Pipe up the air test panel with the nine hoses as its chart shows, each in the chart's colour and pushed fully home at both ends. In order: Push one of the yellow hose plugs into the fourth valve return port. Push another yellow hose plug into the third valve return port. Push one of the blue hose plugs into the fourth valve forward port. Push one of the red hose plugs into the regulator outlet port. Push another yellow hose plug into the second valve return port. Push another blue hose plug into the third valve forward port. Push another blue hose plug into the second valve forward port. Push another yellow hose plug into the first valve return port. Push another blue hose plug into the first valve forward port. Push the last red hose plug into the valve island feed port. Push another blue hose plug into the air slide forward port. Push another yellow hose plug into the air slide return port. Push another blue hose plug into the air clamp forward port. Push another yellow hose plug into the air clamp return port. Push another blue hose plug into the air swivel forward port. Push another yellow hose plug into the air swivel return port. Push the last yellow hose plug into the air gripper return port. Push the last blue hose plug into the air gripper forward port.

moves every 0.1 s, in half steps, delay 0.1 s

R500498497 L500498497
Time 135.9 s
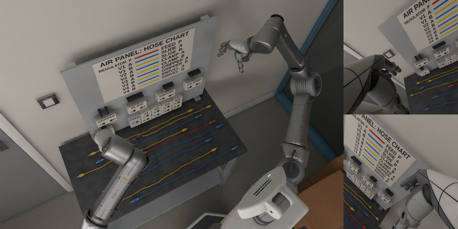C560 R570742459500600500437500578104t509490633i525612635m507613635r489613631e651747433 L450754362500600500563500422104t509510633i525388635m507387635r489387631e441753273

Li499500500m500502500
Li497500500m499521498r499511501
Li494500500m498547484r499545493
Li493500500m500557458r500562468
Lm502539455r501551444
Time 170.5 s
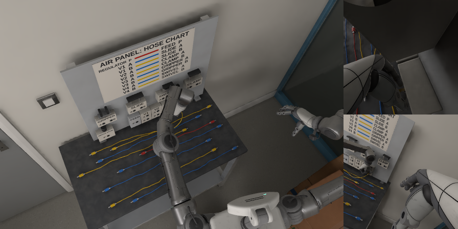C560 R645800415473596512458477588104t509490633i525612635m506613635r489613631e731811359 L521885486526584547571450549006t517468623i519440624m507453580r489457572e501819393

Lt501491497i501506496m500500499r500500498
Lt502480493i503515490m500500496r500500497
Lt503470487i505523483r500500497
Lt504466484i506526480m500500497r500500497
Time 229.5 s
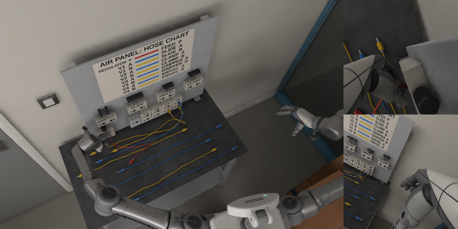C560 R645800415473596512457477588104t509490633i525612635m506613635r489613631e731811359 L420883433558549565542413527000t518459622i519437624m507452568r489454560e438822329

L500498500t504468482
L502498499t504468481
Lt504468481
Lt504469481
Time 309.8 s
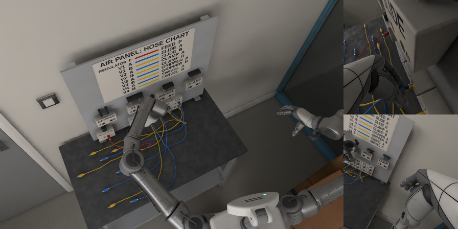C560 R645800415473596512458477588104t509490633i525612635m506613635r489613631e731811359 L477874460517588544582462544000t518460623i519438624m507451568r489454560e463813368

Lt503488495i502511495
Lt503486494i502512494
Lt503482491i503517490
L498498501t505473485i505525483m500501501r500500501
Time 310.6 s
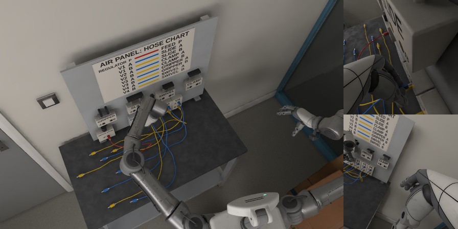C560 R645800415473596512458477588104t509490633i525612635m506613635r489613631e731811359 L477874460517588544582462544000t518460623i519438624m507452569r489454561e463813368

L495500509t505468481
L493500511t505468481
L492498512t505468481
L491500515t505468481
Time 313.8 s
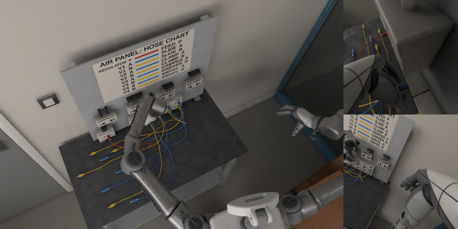C560 R645800415473596512458478588104t509490633i525612635m506613635r489613631e731811359 L476873462517588544582462544013t516470622i518428623m507453580r489457571e464813369

L512472460500502500500
L516468446502506499500
L526464436504510499500
L531462429507516499500
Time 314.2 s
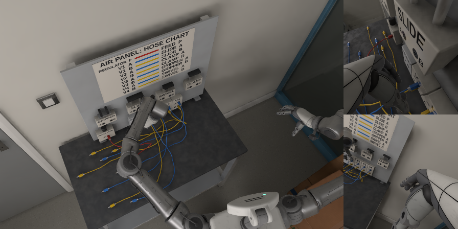C560 R645800415473596512458478588104t509490633i525612635m506613635r489613631e731811359 L479868454518588544583462542013t516470622i518428623m507453580r489457571e459809363

L532462428511522501500
L531462429512528503500
L528458432514532502500
L526456436513534500500
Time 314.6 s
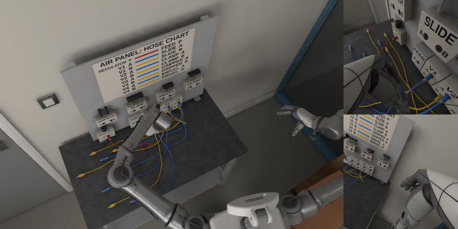C560 R645800415473596512458478588104t509490633i525612635m506613635r489613631e731811359 L486859439524584549589461525013t516470622i518428623m507453580r489457571e451804349

L525452439514534499500
L524448440516534500500
L521444443516534500500
L519442447516534500500
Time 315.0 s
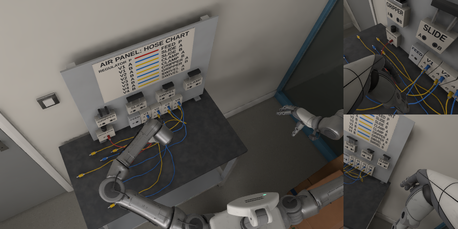C560 R645800415473596512457478588104t509490633i525612635m506613635r489613631e731811359 L491849426535578551592460498013t516470622i518428623m507453580r489457571e445802332

L518440449517534502500e486490424
L517438451517532502500e490492426
L515434452516532500500e491498428
L513434456516534500500e494502431
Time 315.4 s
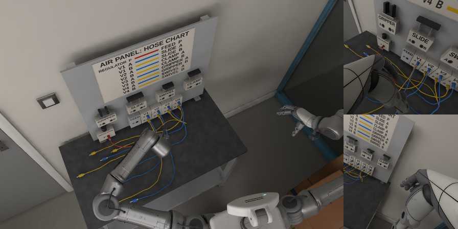C560 R645800415473596512457478588104t509490633i525612635m506613635r489613631e731811359 L496836415546573551589464470013t516470622i518428623m507453580r489457571e441800315

L512432460516534500500
L512430460517534502500
L511428463518534501500
L508428465517534499500
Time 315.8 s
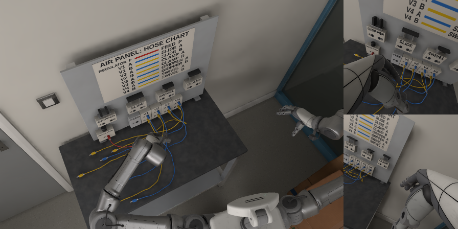C560 R645800415473596512458478588104t509490633i525612635m506613635r489613631e731811359 L499821406557568546578471445013t516470622i518428623m507453580r489457571e440800301

L508426468516534500500
L506426469516534500500
L506424472517534499500
L506426475517532499500
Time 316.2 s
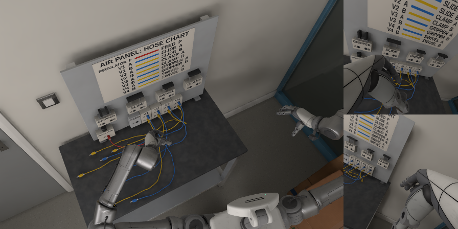C560 R645800415473596512458477588104t509490633i525612635m506613635r489613631e731811359 L502805399567563538562479424013t516470622i518428623m507453580r489457571e441801292

L504434476516528500500
L505444481513524500500
L503458488510518500500
L501472492507512499500
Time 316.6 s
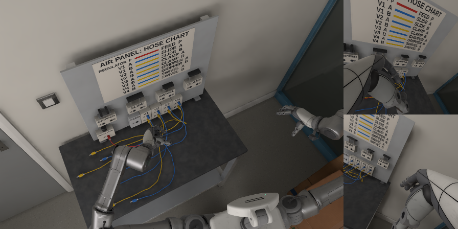C560 R645800415473596512458477588104t509490633i525612635m506613635r489613631e731811359 L503791393574560530545489411013t516470622i518428623m507453580r489457571e441802289

L501486494
hold
hold
hold
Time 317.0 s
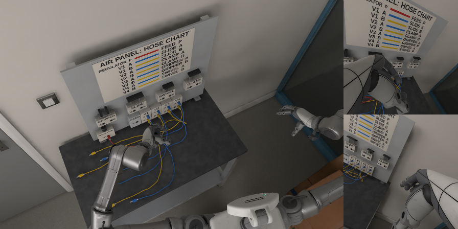C560 R645800415473596512458477588104t509490633i525612635m506613635r489613631e731811359 L503787393576559528540492409013t516470622i518428623m507453580r489457571e441802289

hold
hold
L503500498
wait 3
Rm500499500
Ri497500500m499484499r500491501
Ri494500500m498457486r499460495
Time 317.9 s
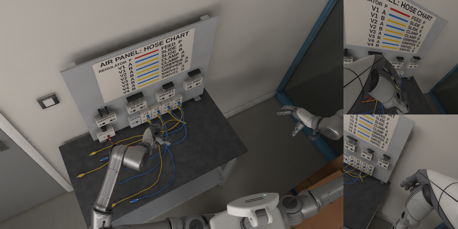C560 R645800415473596512458477588104t509490633i525612635m506612635r489613631e731811359 L504787393576559528540492409013t516470622i518428623m507453580r489457571e441802289

Ri493500500m500443462r500435467
Ri495500499m502457450r500447446
Rm502481463r502476454
Rr501496477
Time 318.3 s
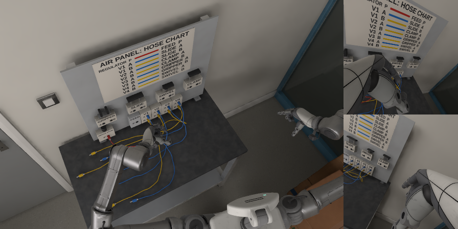C560 R645800415473596512458477588075t509490633i517611635m506551597r488546597e731811359 L504787393576559528540492409013t516470622i518428623m507453580r489457571e441802289

Rr501499493
Rm500500499r500501495
B501503503
B502511513
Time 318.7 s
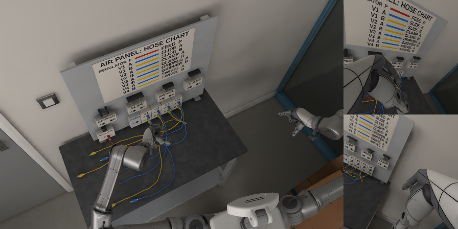C560 R645800415473596512458478588071t509490633i517608636m507547581r489543574e731811359 L504787393576559528540492409013t516470622i518428623m507453580r489457571e441802289

B503522526
B505533540
B506543552
B506551561
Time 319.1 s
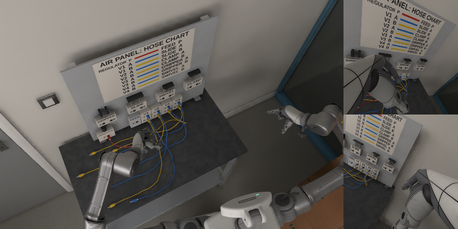C560 R628800419472596510451477584071t509490633i517608636m507547581r489544572e716811369 L488787386573560533547492412013t516470622i518428623m507453580r489457571e432802277

B507556568
B507559572
B507561573
B507560571
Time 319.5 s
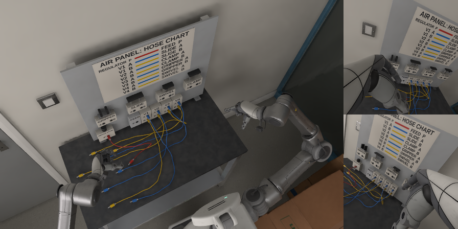C560 R576800421471596504435478573071t509490633i517608636m507547581r489544572e674811390 L446788361565559547563492423013t516470622i518428623m507453580r489457571e415802244

B506555567
B506549560
B505541549
B504531537
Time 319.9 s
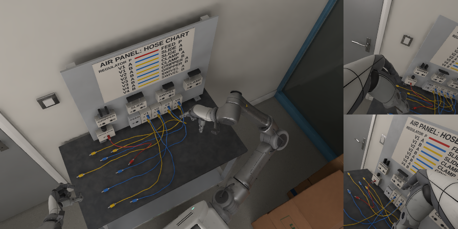C560 R525800413471596498422478558071t509490633i517608636m507547581r489544572e628811402 L410788327555559560577492437013t516470622i518428623m507453580r489457571e403802206

B503519524
B502508510
hold
hold
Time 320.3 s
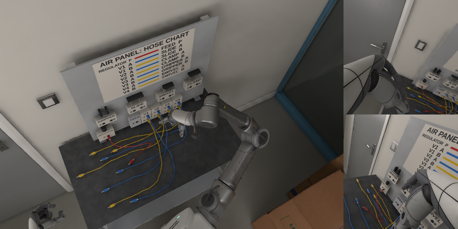C560 R507800407472596496418478552071t509490633i517608636m507547581r489544572e610811404 L399788312550559564582492444013t516470622i518428623m507453580r489457571e401802192

hold
hold
hold
hold
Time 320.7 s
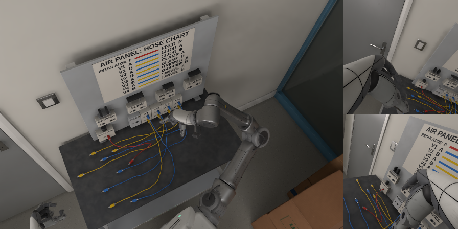C560 R507800407471596496418477552071t509490633i517608636m507547581r489544572e610811405 L399787313550559564582492443013t516470622i518428623m507453580r489457571e401802192

hold
hold
hold
hold
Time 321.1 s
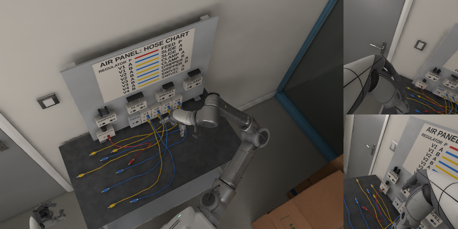C560 R508800407471596496418477552071t509490633i517608636m507547581r489544572e610811405 L399787313550559564582492443013t516470622i518428623m507453580r489457571e401802192

R497502500
R484514505496504501500
R466528512490506500500e480506516
R447544514487508500500e471506521
R432558514486512501500e463506524
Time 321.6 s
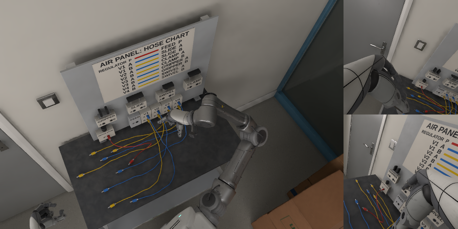C560 R504803409471595493419480555071t509490633i517608636m507547581r489544572e608812407 L400787313550559564582492443013t516470622i518428623m507453580r489457571e401802192

R419572511484512500500e452508530
R411584504483514498500e444506532
R405594496483514498500e435502531
R406598488488512497500e436498528
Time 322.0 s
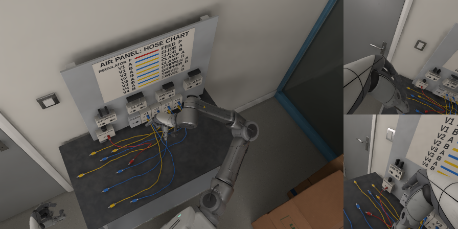C560 R486819411472595484424488564071t509490633i517607636m507547581r489544572e597813413 L399787313550559564582492444013t516470622i518428623m507453580r489457571e401802192

R413600477490510497500e432492524
R425598473492510496500e434490520
R438592470493508495500e437484514
R452584472496506495500e443482509
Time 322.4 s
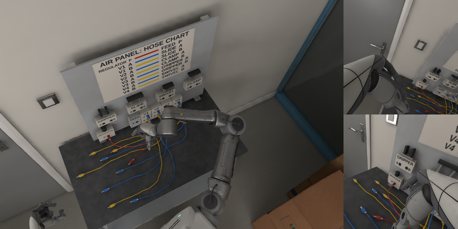C560 R467841407474594477429497571071t509490633i517607636m507547581r489544572e582812418 L399787313550559564582492443013t516470622i518428623m507453580r489457571e401802192

R466570476498504497500e454484506
R477552480499504498500e463488504
R489534486e473494501
R497516492502502499500e486496501
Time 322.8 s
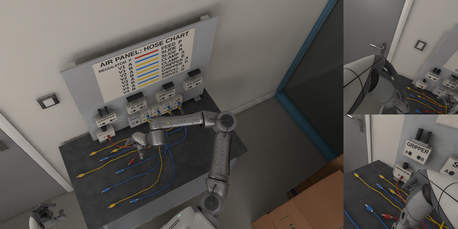C560 R458857402476594476432502573071t509490633i517607636m507547581r489544572e572808420 L399787313550559564582492443013t516470622i518428623m507453580r489457571e401801192

hold
R503498500500500500500
R503500500
hold
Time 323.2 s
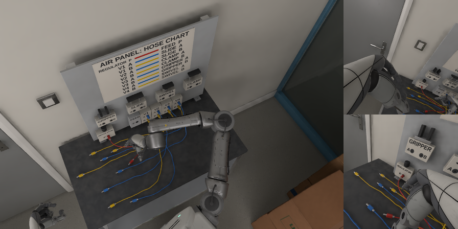C560 R458859401477594476432502574071t509490633i517607636m507547581r489544572e571808420 L399787313550559564582492443013t516470622i518428623m507453580r489457571e401802192

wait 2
R503498498
hold
R504496499
hold
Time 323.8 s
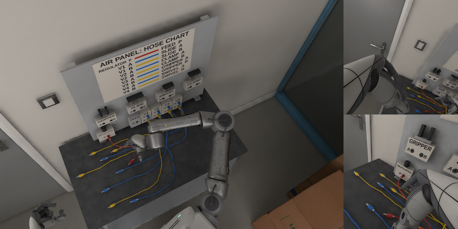C560 R458859401477594476432502574071t509490633i517607636m507547581r489544572e571808420 L399787313550559564582492443013t516470622i518428623m507453580r489457571e401802192

hold
R501510502t501503501i500502500
R498526504t501507501i500498500
R498546507t502510501i500494500
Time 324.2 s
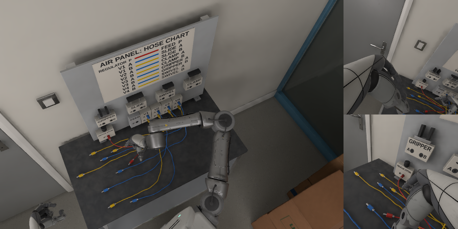C560 R458860402477594476432502574071t509490633i517608636m507547581r489544572e571808420 L399787313550559564582492443013t516470622i518428623m507453580r489457571e401802192

R496562511t502510500i500491500
R496582511t502509500i500491500
R496590511t502509497i500491497
R496584511t502510494i499490493e487540510
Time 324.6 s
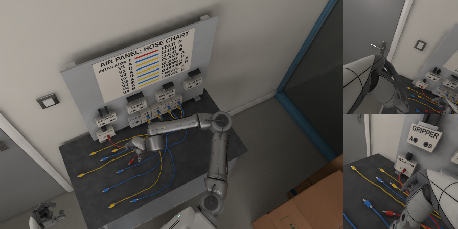C560 R457873404477594476432502573053t511503634i517598636m507547581r489544572e569815422 L399787313550559564582492443013t516470622i518428623m507453580r489457571e401802192

R499572508t502510491i499490490e488532507
R501552504t502509491i500491491
R500532500t502509494i501491495
R500514500t501509497i501491498
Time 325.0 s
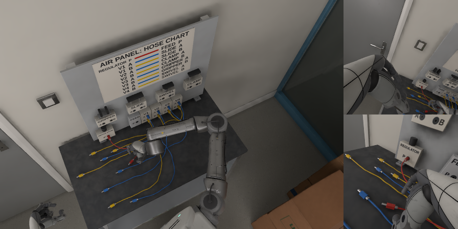C560 R456889406477594476432502573032t514517625i516584625m507547581r489544572e567822423 L399787313550559564582492443013t516470622i518428623m507453580r489457571e401802192

R503504500i501495500
Rt501504500i501495500
Rt501503500i501495500
Rt501504500i500496500
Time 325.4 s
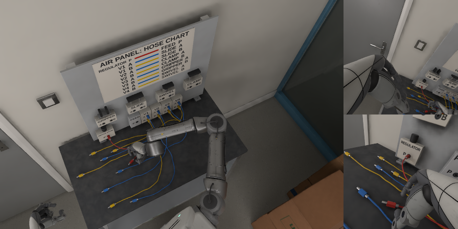C560 R456892406477594476432502574020t516525622i518575624m507547581r489544572e566823424 L399787313550559564582492443013t516470622i518428623m507453580r489457571e401802192

Rt501504500
Ri500496499m500500499r500500499
Rt500501500i500499500m500500499r500499500
Rm500500501
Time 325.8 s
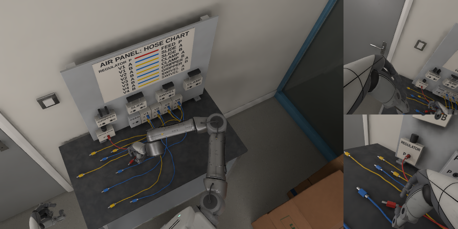C560 R456891406477594476432502574012t516530622i518570623m507547580r489544571e566823424 L399787313550559564582492443013t516470622i518428623m507453580r489457571e401802192

Rm500500501
hold
R500502497r500501500
R496506495
R494514492
R491522489500498500500
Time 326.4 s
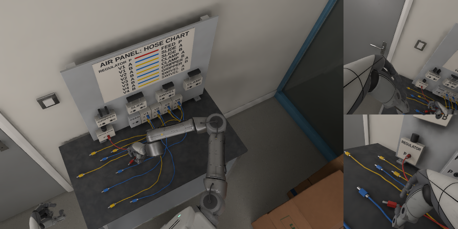C560 R455892405477594476432502574013t516530622i518571624m507547580r489544571e566824424 L399787313550559564582492443013t516470622i518428623m507453580r489457571e401802192

R491526489
R493524491
R497518492
R499510496
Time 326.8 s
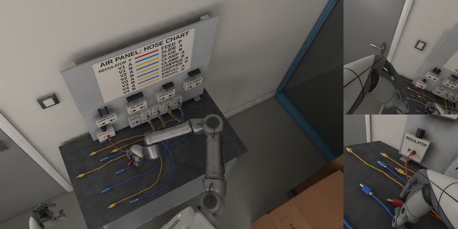C560 R453898403477594476432502573013t516530622i518571624m507547580r489544572e562827424 L399788313550559564582492443013t516470622i518428623m507453580r489457571e401802192

R500506497
Ri500501501
hold
hold
Rt500503501i500498501
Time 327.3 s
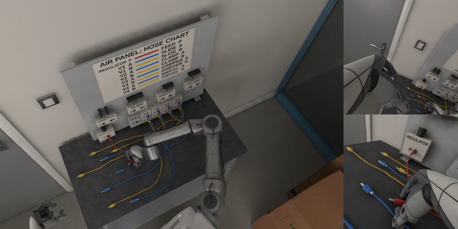C560 R453898403477594476432501573012t516530622i518570623m507547580r489544572e561828425 L399787313550559564582492443013t516470622i518428623m507453580r489457571e401802192

Rt500504501i500496501
hold
Rt501505500i501496500
Rt501505500i501495500
Rt501505500
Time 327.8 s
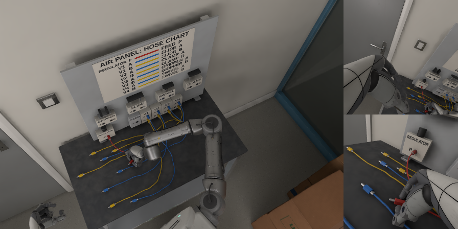C560 R452898403477594476432502573006t517534622i519566623m507547580r489544572e561828425 L399787313550559564582492443013t516470622i518428623m507453580r489457571e401802192

Rt501504500i500496500
Rt500505499i500496499m500500499
Rt502517494i503484492m500500497r500500497
Rt503528487i505474484m500500496
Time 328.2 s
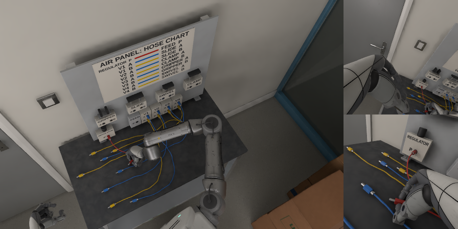C560 R452898403477594476432502573002t517537622i519564623m507547580r489544571e561828424 L399787313550559564582492443013t516470622i518428623m507453580r489457571e401802192

Rt504531485i506472481m500500496r500500497
Rt503527488i504476485m500500497r500500497
Rt503523490i504479488m500500497r500500497
Rt502520492i504482491m500500497r500500497
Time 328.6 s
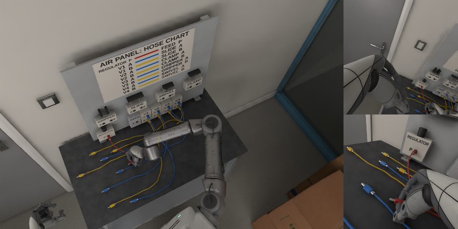C560 R452898403477594476432502573000t518539621i519562622m507547575r489544567e561828424 L399787313550559564582492443013t516470622i518428623m507453580r489457571e401802192

Rt502516494i503485493m500500497r500501497
Rt501513496i502489495m500501498
Rt500509497i501492497m500501500r500501500
Rt500505499i499495499m500500502r500500502
